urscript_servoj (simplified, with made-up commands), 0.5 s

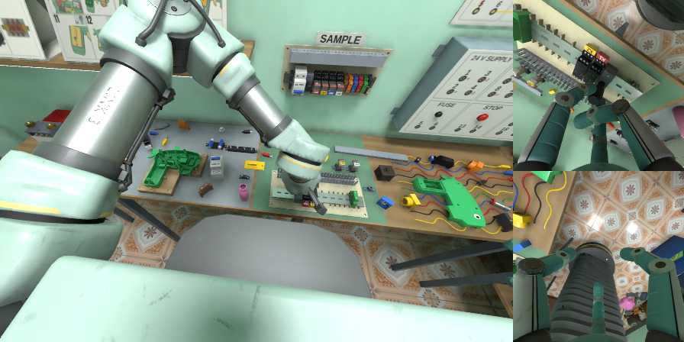R joints 100 112 -84 132 -130 129 -26, 199 -502 159, 0 0 -100, -100 0 0, 73, tips 0 -45 147, 38 22 147, -38 22 147. L joints 110 -3 -119 120 -129 66 -97, 385 -91 75, 31 -17 -94, -81 47 -35, 22, tips 0 -26 110, 14 -4 150, -15 -5 150. Torso joints 321. Base. Head 7 55. Camera 96 5 545, 57 7 -82, 12 -99 0
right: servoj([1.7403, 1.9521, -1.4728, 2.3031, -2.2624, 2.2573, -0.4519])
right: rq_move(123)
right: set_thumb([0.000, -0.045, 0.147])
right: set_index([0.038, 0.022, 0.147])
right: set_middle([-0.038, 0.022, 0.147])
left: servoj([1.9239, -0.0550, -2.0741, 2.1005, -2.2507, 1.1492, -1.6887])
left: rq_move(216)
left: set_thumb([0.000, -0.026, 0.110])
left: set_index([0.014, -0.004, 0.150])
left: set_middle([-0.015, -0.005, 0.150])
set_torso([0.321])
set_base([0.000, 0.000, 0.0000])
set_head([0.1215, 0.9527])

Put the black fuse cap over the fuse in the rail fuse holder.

right: set_index([0.039, 0.022, 0.147])
right: set_middle([-0.039, 0.022, 0.147])
left: servoj([1.9095, -0.0604, -2.0854, 2.0965, -2.2703, 1.1482, -1.6782])
left: rq_move(242)
left: set_thumb([0.000, -0.026, 0.109])
left: set_index([0.000, -0.002, 0.144])
left: set_middle([0.000, -0.002, 0.144])
